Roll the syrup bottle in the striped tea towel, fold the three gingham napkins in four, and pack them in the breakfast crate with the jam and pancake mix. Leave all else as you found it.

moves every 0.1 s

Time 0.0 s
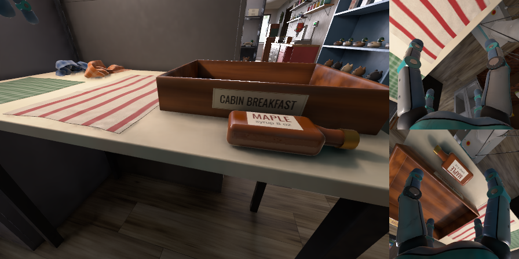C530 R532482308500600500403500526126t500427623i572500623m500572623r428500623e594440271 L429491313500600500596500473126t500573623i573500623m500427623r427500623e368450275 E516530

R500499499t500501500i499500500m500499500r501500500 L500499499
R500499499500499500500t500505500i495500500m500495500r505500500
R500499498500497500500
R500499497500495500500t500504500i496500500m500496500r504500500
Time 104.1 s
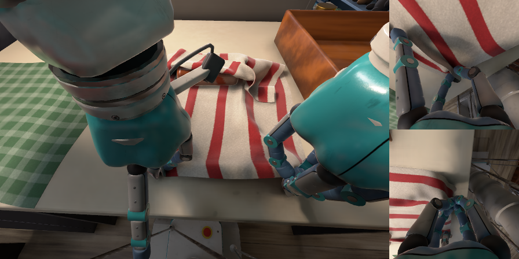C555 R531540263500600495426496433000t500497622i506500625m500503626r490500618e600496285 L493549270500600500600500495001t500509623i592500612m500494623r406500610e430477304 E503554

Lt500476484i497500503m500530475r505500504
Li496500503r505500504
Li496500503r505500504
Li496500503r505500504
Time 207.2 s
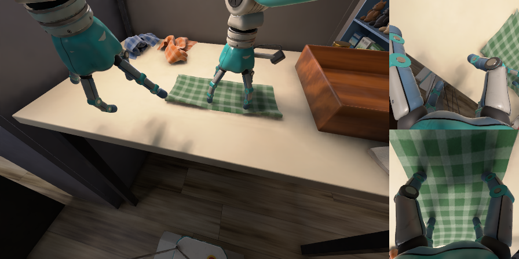C549 R528563341500600501413501451120t500433623i567500623m500567623r433500623e558489278 L468545315507596525523474594066t500540623i596500608m500461623r408500612e391497296 E514549

R500501495499506500500
R501501494500507500500
R501501493500508500500r501500501
R501501493499510500500t500501500
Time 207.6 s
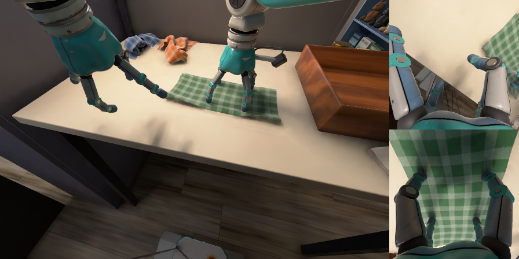C549 R528563340500600501408501461120t500433623i567500623m500567623r433500623e562490279 L468545315507596525523474594066t500540623i596500608m500461623r408500612e391497296 E514549

R501501492499511500500
R501501491500512500500
R501501491500513500500
R501501490499513500500
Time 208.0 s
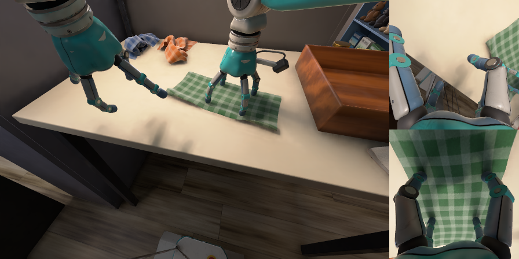C549 R528563337500600501403500477120t500433623i567500623m500566623r433500623e568491279 L468545315507596525523474594066t500540623i596500608m500461623r408500612e391497296 E514549

R501501490499514500500m500501500
R500501490499514500500r502500500
R501501491499513500500
R500501491499513500500
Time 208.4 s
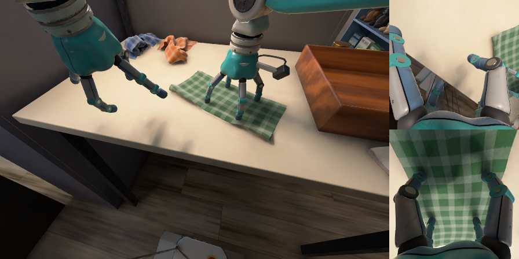C549 R529563333500600500400500496120t500433623i567500623m500567623r433500623e572492278 L468545315507596525523474594066t500540623i596500608m500461623r408500612e391497296 E514549

R500501490500514500500
R500501490500514500500
R500501490499514500500
R499501490499514500500
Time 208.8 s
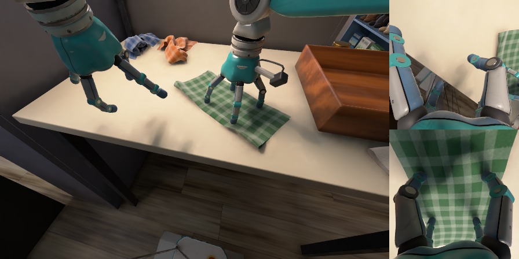C549 R528563330500600500401500516121t500433623i566500623m500567623r433500623e576493277 L468545315507596525523474594066t500540623i596500608m500461623r408500612e391497296 E514549

R499501490499513500500
R499501491500513500500
R499501491500514500500
R499501490499514500500
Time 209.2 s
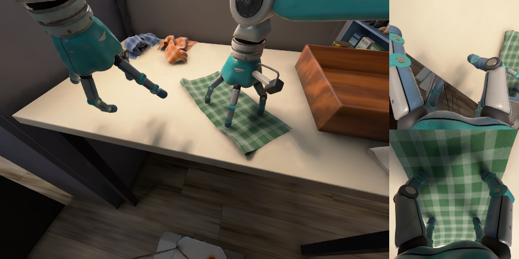C549 R528563327500600501406500535121t500433623i566500623m500567623r434500623e578495276 L468545315507596525523474594066t500540623i596500608m500461623r408500612e391497296 E514549

R499501490499513500500i501500501m500499500
R499501490500513500500
R499501490500514500500
R499501490499514500500
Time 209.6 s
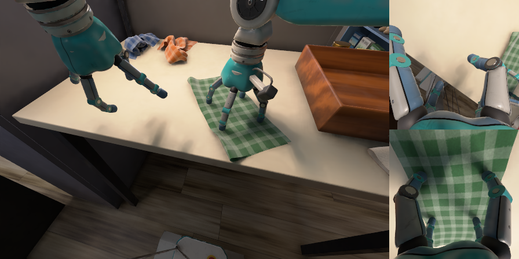C549 R527563323500600500415500552120t500433623i568500624m500567623r434500623e580496275 L468545315507596525523474594066t500540623i596500608m500461623r408500612e391497296 E514549

R498501490499514500500
R498501490500514500500i500500499r501500501
R498501490500513500500
R499501490500513500500i500500499
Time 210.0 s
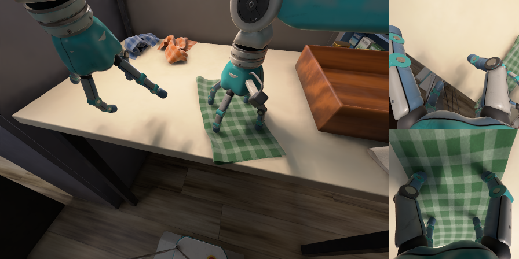C549 R526563320500600500426500568120t500434623i567500623m500567623r433500623e582498274 L468545315507596525523474594066t500540623i596500608m500461623r408500612e391497296 E514549

R498501490500513500500
R498501490500513500500
R499501491500511500500
R499501492499510500500
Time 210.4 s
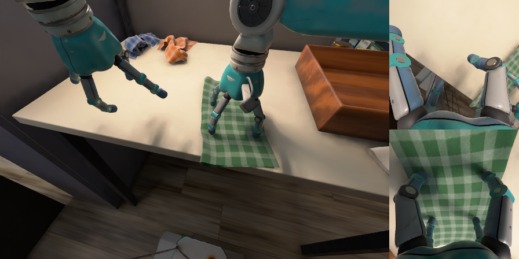C549 R526563316500600501439500579120t500434623i567500623m500567623r433500624e584500273 L468545315507596525523474594066t500540623i596500608m500461623r408500612e391497296 E514549

R499501493499509500500t500499500
R498501493500507500500
R499501494500506500500
R499501496499505500500
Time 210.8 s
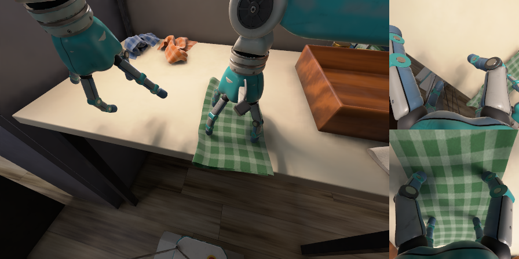C549 R525563314501600500447500585121t500433623i567500623m500567623r433500624e584501272 L468545315507596525523474594066t500540623i596500608m500461623r408500612e391497296 E514549

R499501497r501500500
R500501497500502501500t500501500
hold
R500501498
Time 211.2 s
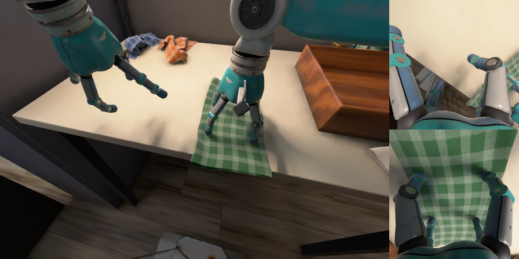C549 R525563314500600500449500586120t500433623i567500623m500567623r433500623e584502272 L468545315507596525523474594066t500540623i596500608m500461623r408500612e391497296 E514549

Rr501500500
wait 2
Ri499500501
R499501497
R499501495
R499501494
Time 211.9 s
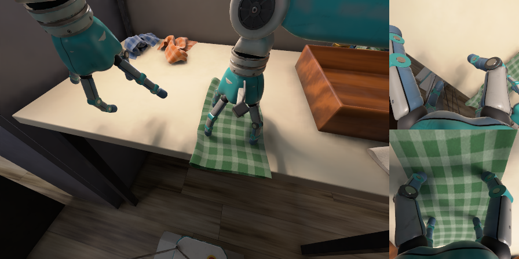C549 R525563313500600500449500586120t500433623i566500624m500567623r433500623e585502272 L468545315507596525523474594066t500540623i596500608m500461623r408500612e391497296 E514549

R499501494m500499501
hold
hold
R500500498i500500499
R500497498m500499500 L502499497
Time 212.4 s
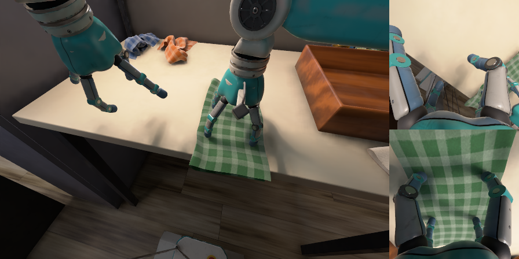C549 R525563312500600500449500586120t500433623i566500624m500567624r433500623e585502271 L468545315507596525523474594066t500540623i596500608m500461623r408500612e391497296 E514549

R500492499i501500499 L506499495
R501484499i501500500 L510500492
R502478499r499500500 L514501490
R502476499m500501499 L518501488
